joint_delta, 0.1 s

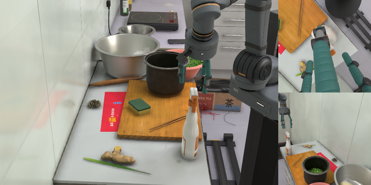R joints -29 22 -2 111 -47 103 102, 393 24 318, -20 -29 -94, -83 55 0, 85. Torso joints 811. Base. Camera 1166 992 903, -44 -77 -46, -87 49 1

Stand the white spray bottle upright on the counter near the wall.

R500516498577537396545492 B500500500
